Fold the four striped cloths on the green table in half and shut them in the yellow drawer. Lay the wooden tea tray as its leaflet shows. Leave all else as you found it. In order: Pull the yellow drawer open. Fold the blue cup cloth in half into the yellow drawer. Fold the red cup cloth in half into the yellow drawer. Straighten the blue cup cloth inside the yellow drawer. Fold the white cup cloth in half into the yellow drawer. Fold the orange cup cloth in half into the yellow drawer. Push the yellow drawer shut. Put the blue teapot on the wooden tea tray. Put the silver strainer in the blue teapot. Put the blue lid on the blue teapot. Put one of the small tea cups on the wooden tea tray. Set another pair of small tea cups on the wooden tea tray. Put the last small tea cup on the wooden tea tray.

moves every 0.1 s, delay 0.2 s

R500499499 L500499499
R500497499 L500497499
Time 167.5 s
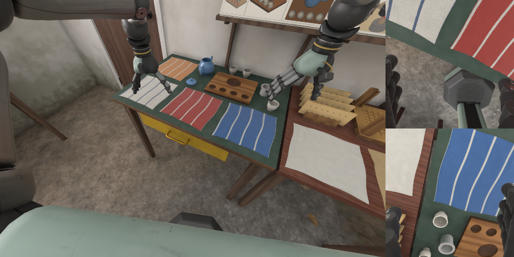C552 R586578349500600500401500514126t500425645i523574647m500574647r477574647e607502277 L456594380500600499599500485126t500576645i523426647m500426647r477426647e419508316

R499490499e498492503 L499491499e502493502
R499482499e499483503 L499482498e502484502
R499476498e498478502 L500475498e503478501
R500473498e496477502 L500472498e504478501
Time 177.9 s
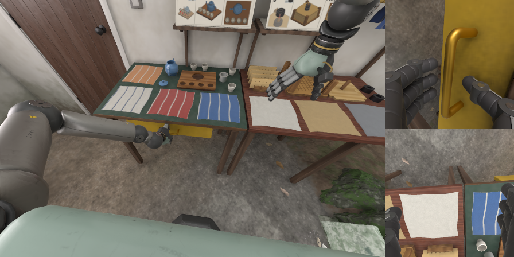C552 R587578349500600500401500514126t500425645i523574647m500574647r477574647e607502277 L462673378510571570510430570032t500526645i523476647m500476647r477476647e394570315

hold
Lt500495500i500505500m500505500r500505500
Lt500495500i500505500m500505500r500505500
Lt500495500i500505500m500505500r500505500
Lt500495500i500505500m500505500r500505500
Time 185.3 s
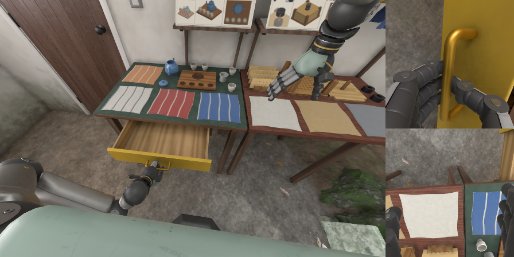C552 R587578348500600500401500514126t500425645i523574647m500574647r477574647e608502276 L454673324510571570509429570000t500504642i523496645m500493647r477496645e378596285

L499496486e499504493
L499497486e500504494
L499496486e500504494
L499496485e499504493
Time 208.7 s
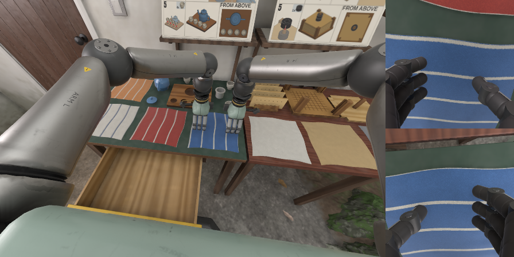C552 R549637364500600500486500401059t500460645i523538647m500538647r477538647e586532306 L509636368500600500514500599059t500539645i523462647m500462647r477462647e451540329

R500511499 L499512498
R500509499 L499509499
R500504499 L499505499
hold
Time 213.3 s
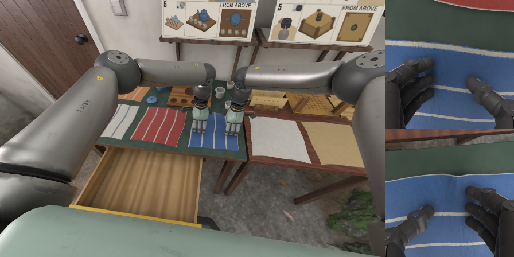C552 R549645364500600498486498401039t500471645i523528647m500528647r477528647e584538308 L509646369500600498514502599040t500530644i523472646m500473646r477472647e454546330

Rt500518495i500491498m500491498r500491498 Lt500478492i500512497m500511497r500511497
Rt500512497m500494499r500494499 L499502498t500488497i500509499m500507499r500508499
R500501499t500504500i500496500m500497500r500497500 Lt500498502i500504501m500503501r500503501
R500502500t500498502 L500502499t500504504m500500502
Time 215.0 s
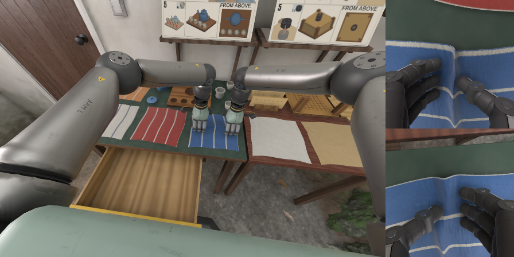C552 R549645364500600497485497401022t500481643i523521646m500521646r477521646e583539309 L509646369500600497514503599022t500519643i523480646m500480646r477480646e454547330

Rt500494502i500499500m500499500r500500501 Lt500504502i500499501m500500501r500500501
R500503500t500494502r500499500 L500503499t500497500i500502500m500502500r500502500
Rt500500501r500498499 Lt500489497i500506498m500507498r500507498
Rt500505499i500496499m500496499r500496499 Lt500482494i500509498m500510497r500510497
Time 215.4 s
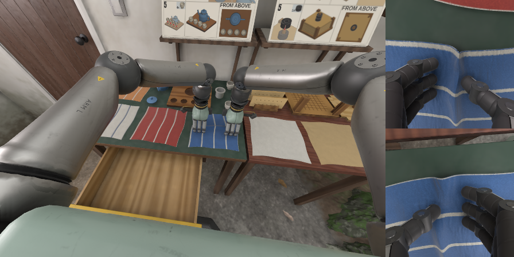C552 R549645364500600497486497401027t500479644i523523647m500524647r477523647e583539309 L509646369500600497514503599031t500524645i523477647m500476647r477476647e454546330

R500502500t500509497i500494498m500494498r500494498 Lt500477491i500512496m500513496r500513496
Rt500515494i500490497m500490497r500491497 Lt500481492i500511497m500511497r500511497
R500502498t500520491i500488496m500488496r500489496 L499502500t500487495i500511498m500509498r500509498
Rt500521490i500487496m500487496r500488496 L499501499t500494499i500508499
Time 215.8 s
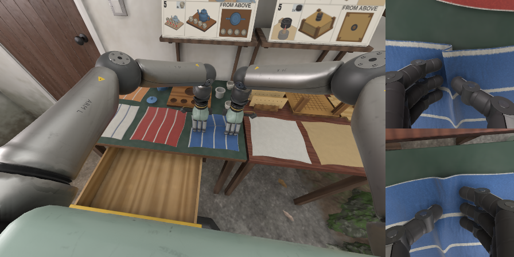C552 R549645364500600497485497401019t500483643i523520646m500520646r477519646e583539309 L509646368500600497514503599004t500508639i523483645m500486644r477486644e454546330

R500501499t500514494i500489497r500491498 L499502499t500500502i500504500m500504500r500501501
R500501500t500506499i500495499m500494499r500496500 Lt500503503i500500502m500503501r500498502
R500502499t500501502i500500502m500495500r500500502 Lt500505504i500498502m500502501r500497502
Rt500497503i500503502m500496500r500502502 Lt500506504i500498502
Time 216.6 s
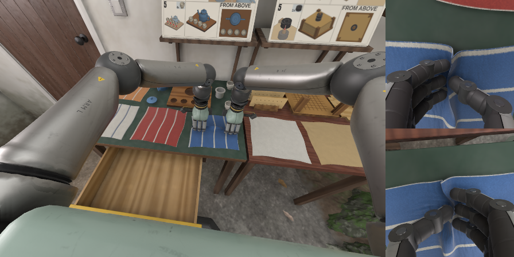C552 R549645364500600497486497401001t500495641i523510644m500513645r477509644e583539309 L509646369500600497514503599003t500509642i523491645m500488645r477490645e454547330

R500503500500500500500t500494503i500503502r500503502 Lt500505502i500496502r500497501
Rt500493503r500503502 Lm500499501r500497501
Rt500497502i500502502m500503501r500502502 Lt500503502i500498502r500498502
Rt500501502i500498501r500498501 Lt500499502i500501502m500502502r500502502
Lm500502501r500502501
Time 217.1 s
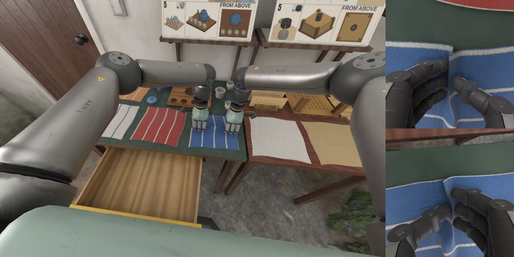C552 R549645364499600497486497401005t500490643i523511645m500514646r477511645e583539309 L509646369500600497514503599005t500511643i523490645m500488645r477489645e454547330

R500503499t500502501i500497501r500497501 Lt500498501i500502501m500503501r500503501
Rt500503501i500496501r500496501 Lt500496500i500504500m500505500r500505500
Rt500504500i500495500r500495500 L499504499t500496500
R500503499t500505500i500494500r500494500 L500503500t500496500i500505500m500506500r500506500
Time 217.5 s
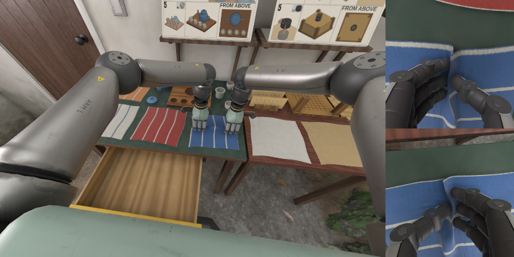C552 R549645364499600497485497401007t500491645i523510647m500516646r477510647e583539309 L509646369500600497514503599004t500511645i523491646m500489647r477490647e454546330

Rt500505500i500498500r500498500 Lt500495500i500505500m500506500r500506500
Rt500501499i500498499r500498499 Lt500495500i500505500m500501499r500502499
R500503501t500513493i500491496m500493498r500491496 Lt500496500i500505500
Rt500524484i500484493m500486495r500484493 Lt500485493i500507497m500511496r500511496
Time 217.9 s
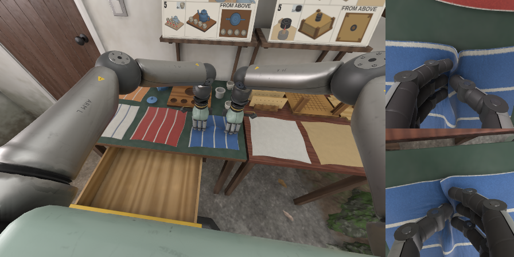C552 R549645364499600496486496401003t500495645i523507647m500516646r477507647e583539309 L510645369500600496514504599001t500509646i523495647m500490648r477492648e454546330

Rt500529479i500480491m500482493r500480491 L499503499t500475484i500514492m500519492r500516493
Lt500468476i500519489m500524489r500520490
R500502500i500492495r500485492 L499502499t500469477
Ri500498498 Lt500470478i500509495r500513492
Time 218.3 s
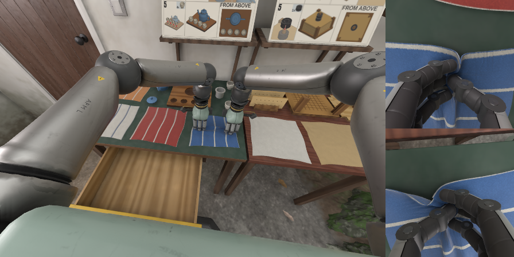C552 R549645364499600496486496401000t500499643i523494641m500516646r477502645e583539309 L509645369500600497514503599000t500506645i523503644m500489648r477499645e454546330

Lt500471479i500503499r500512493
Ri500501501
hold
Ri500500501
hold
R501501499
R501498499 L499499499
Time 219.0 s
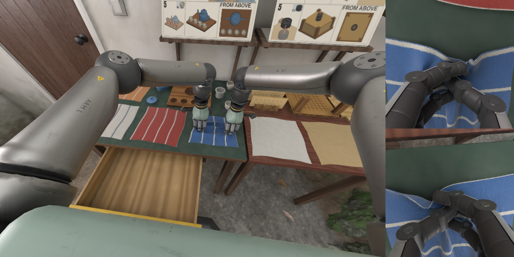C552 R549645364499600496486496401000t500500643i523490639m500516646r477502645e583539309 L510645369500600497514503599000t500504644i523511639m500488647r477502644e454546330

R501495499 L499495498
R501491499 L498491498501500501500
R501487498501500499500 L497488498t500472480
R501486498502500499500t500525482 L498486499501500500500
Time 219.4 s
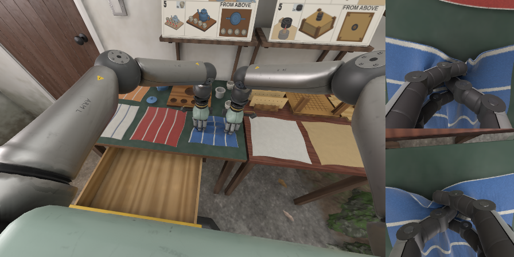C552 R549644363499600496486496401000t500500642i523489639m500517646r477501644e583538308 L510645368500600497514503599000t500503643i523511639m500488648r477502644e454546329

R501487498t500524482 L498486499
R502487499 L497487499501499500500
R502487499501501500500m500479492 L497487499
R502487499 L497487500
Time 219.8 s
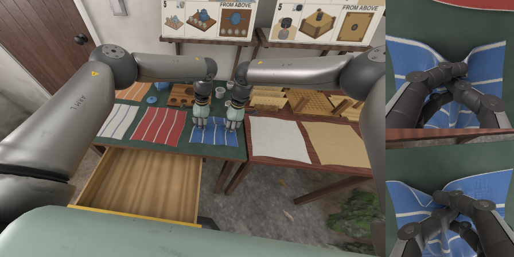C552 R548639363500600498486498401000t500503641i523489639m500518647r477500644e585535307 L510640368500600498515502599000t500503643i523512639m500488648r477502644e453542329

R502488499 L498487499501500501500e502489498
R502489498501500499500 L497489499e503486497
R502491498 L497491499
L497494499
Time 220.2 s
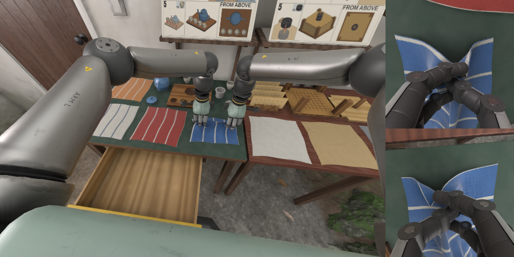C552 R549634363499600499486499401000t500503641i523489639m500518647r477500644e586532306 L510635368500600499514501599000t500503643i523512639m500488648r477502644e452539329

hold
hold
hold
R502498499 L497498499
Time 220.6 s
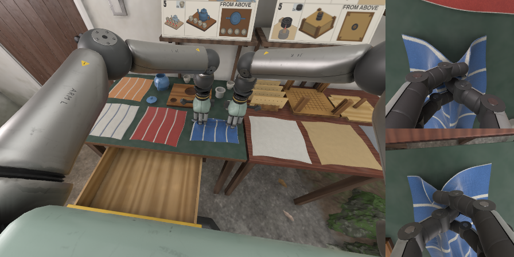C552 R549632363500600500486500401000t500503641i523489639m500518647r477500644e586530305 L510632368500600500515501599000t500503643i523512639m500488648r477502644e452535328

R501491498 L498492499501499500500
R501484498 L498484499
R501481498 L497480498
R501480497 L497479498e502486497
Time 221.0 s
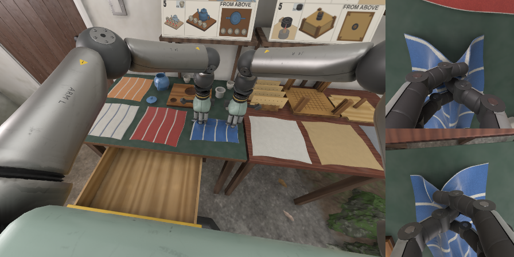C552 R548629363500600500486500401000t500503641i523489639m500518647r477500644e586530305 L510630368500600500514500599000t500503643i523512639m500488648r477502644e452535328

R500480497 L498480497e502482495
R500482495 L498481495e500483495
R499484492 L496484492500499500500
R497485488 L494485489
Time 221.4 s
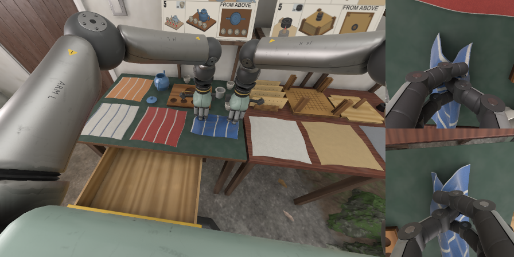C552 R548622363500600500486500401000t500503641i523489639m500518647r477500644e587525304 L510622367500600500514500599000t500503643i523512639m500487648r477502644e451528327

R495487481499501499500 L492486482
R493488475 L490487476e484486496
R492490472 L489490472e484482494
R493492471r500488494 L490493471
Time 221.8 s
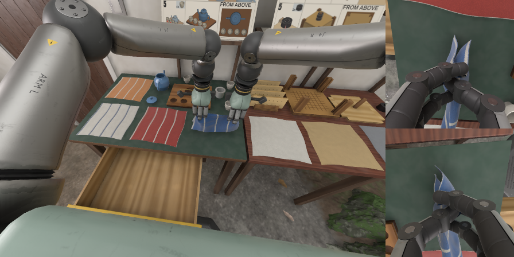C552 R546616357500600500486500401000t500503641i523489639m500518647r477500644e589521301 L508616361500600501514499599000t500502643i523513639m500487648r477502644e447523325

R494496472 L491496472
R495499473e508498495 L492498474
R495500474e507497495 L492499475
R495499474e507497495 L492500474
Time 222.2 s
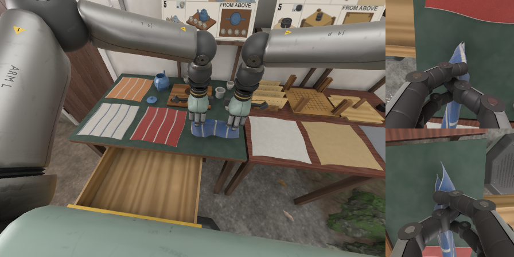C552 R542614346501600500486500401000t500503641i523489639m500518647r477500644e593519298 L504614350500600501513499599000t500502643i523513639m500487648r477502644e439518324

R495499475 L493500474
R496500475 L493500475
R497500476 L494500477
R497500477 L495500478
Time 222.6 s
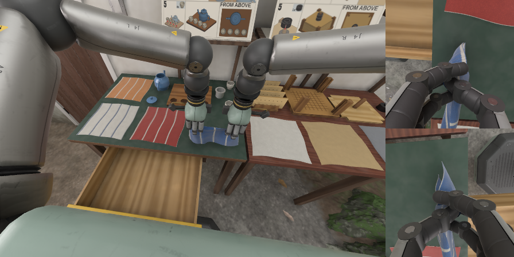C552 R540614335501600500486500401000t500503641i523489639m500518647r477499644e596518296 L502614340500600501513499599000t500502643i523513639m500487648r477502644e434517323

R497501479 L495501479
R498501480 L494501480
R498501481 L495501481
R498501483500500500500 L496501484
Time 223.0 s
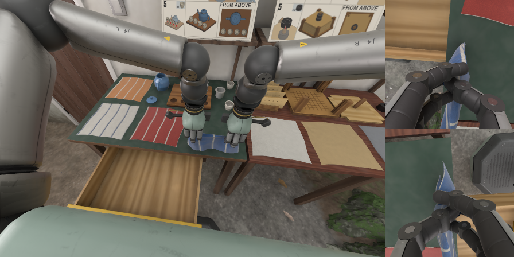C552 R538614326501600500486500401000t500503641i523489639m500518647r477499644e599518295 L500615331500600501513499599000t500502643i523513639m500487648r477502644e431517323

R500501489 L497500490
hold
hold
L498500499
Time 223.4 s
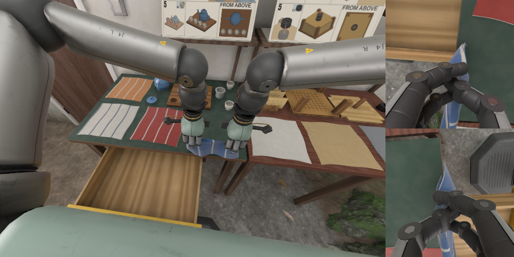C552 R537615321500600500486500401000t500503641i523489639m500518647r477499644e600518294 L499615326500600501514499599000t500502643i523513639m500487648r477502644e430518323

hold
hold
hold
B499503500
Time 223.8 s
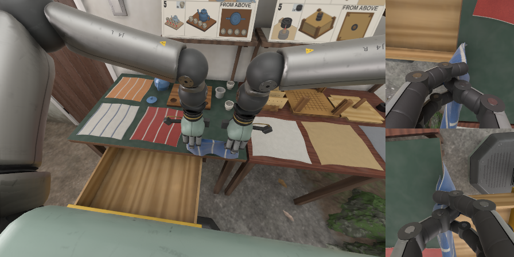C552 R537615321500600500486500401000t500503641i523489639m500518647r477499644e600518294 L499615326500600501513499599000t500502643i523513639m500487648r477502644e430518323

B498512500
B495526500
L494499499 B493541501
B491551501
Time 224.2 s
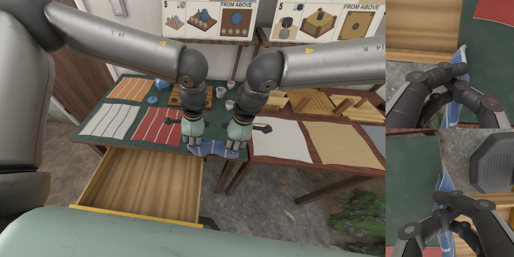C552 R537615321500600500486500401000t500503641i523489639m500518647r477499644e600518294 L499615326499600501514500599000t500502643i523513639m500487648r477502644e430518323

B490557501
B490558501
B490554501
B492546500
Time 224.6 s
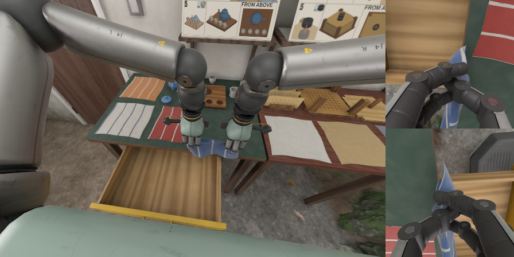C552 R537615321501600500486500401000t500503641i523489639m500518647r477499644e604518294 L499615326500600501513499599000t500502643i523513639m500487648r477502644e434518323

B494536500
B496522500
R504500499
hold
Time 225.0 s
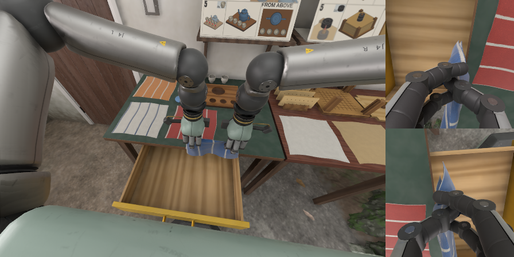C552 R538615321501600500486500401000t500503641i523489639m500518647r477499644e603518294 L500615326501600501514499599000t500502643i523513639m500487648r477502644e433518323

hold
hold
hold
hold
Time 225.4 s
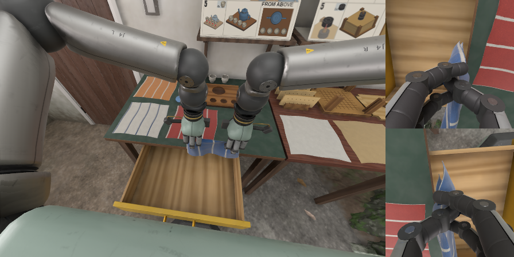C552 R537615321500600500486500401000t500503641i523489639m500518647r477499644e599518294 L499615326500600501514500599000t500502643i523513639m500487648r477502644e429518323

hold
hold
hold
R500499499500500500500 L500499499500500500500
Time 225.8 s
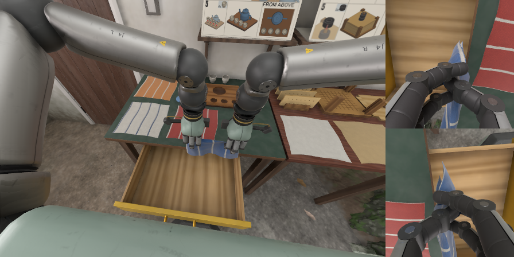C552 R537615321500600500486500401000t500503641i523489639m500518647r477499644e600518294 L499615326500600501514499599000t500502643i523513639m500487648r477502644e430518323

hold
hold
hold
hold
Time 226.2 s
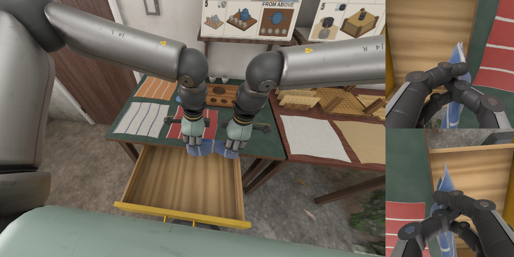C552 R537615321500600500486500401000t500503641i523489639m500518647r477498644e600518294 L500615326500600500514500599000t500502643i523513639m500487648r477503643e430518323

hold
hold
hold
hold
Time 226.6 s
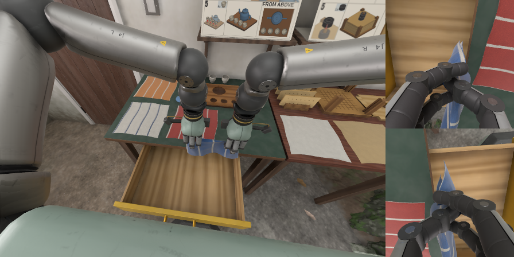C552 R537615321500600500486500401000t500503641i523489639m500518647r477498644e600518294 L500615326500600500514500599000t500502643i523513639m500487648r477503643e430518323

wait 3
R501504498 L499504499
R501509498 L499509499
R500511499 L499511499
R500512499 L499511499
R500513498 L499512499t500474481
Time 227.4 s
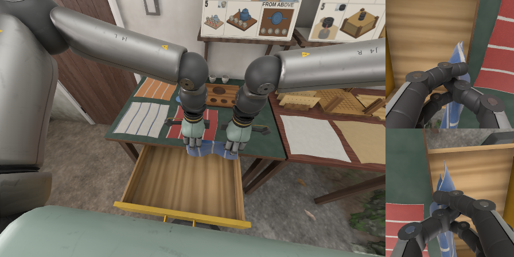C552 R537618321500600500486500401000t500503641i523489639m500518647r477498644e600519295 L500618326500600500514500599000t500502643i523513639m500487648r477503643e431519324

R501513498 L499513499
R501513499 L499513499
R500514499 L499514498
R500515498 L499514499
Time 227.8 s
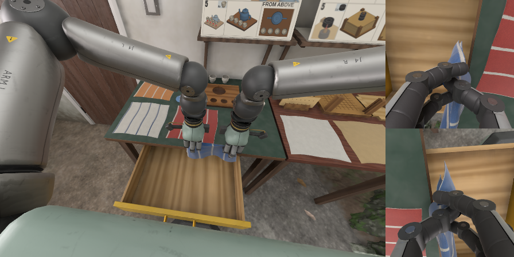C552 R537623321500600500486500401000t500503641i523489639m500518647r477498643e600523297 L500624326500600500514500599000t500502643i523513639m500487648r477503643e432522325

R500516498 L499515499
R501516498 L499516499
R501516498 L499516499500501500500
R500516498 L499516498
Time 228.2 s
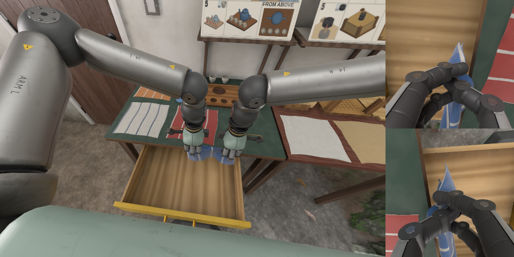C552 R537630321500600500486500401000t500504641i523489639m500518647r477497643e599527299 L500630325500600500514500599000t500502643i523513639m500487648r477503643e433527327

R500517498e498509504 L499516498
R500517497e498509503 L498517498e505509503
R500517497t500521484m500478492e499511504 L498518499
R500518497e500512504 L499517499
